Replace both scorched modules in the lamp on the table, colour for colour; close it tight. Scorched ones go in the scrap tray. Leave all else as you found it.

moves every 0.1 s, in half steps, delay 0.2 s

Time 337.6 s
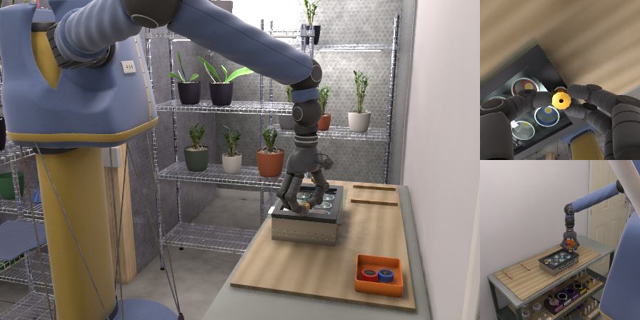C514 R542606540500600500410500455018t500478658i515519659m485519659e455473494

R496496501500596500500
R496496501500596500500e496526493
R497498503500596498500
R495496503498596498500
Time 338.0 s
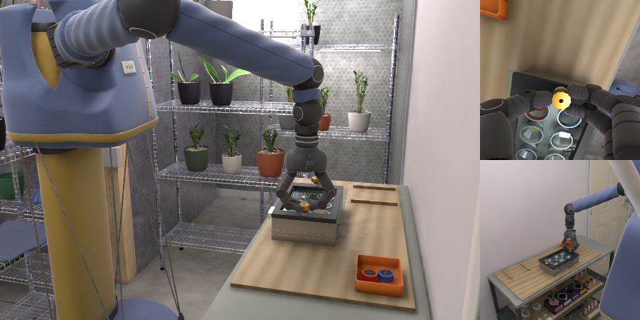C514 R542606539499600501404499527018t500478658i515519659m485519659e454478492

R495496503500596500500e494524493
R497496503500594500500
R497496503500596500500
R497496505500596498500e500522498
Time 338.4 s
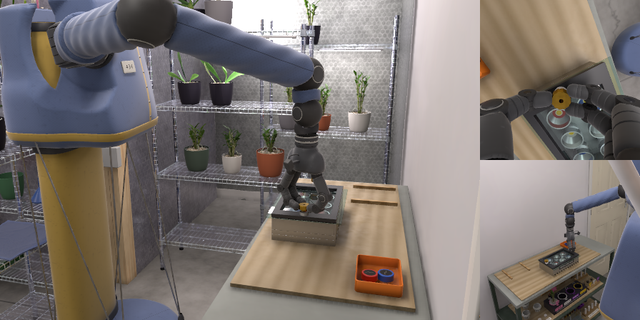C514 R542606539500600500454499589018t500478658i515519659m485518659e452482491

R497496505500594498500
R497496505500594500500
R497496505500596500500e500522498
R497496505500596500500
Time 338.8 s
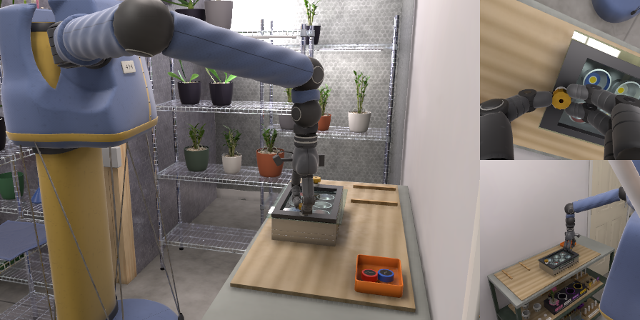C514 R542606539500600501517499599018t500478658i515519659m485519659e451487489

R499496504500596500500
R499496504500596500500e500514500
R499496504498594500500
R499496504498594500500
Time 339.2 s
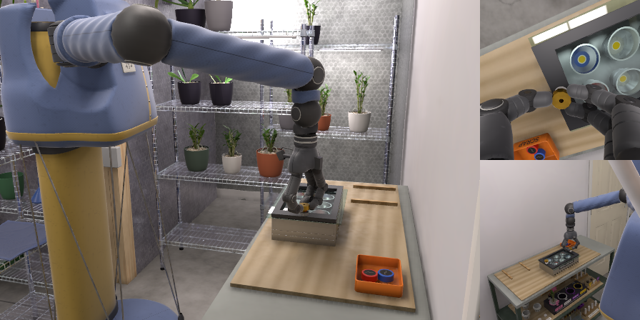C514 R541606539500600501584500555018t500479658i515519659m485519659e450490489

R501496504500596498500
R500496502500596498500e497516497
R500496502500588500500
R500496502500554500500
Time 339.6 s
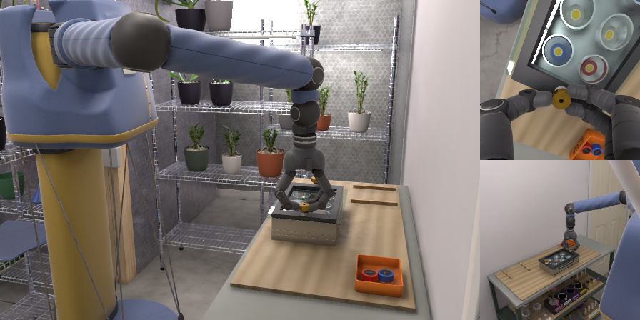C514 R541606540500600500599500485018t500478658i515519659m485519659e450494488

R500496502500520500500
hold
hold
R500496502500496500500t500506496i500496498m500496498
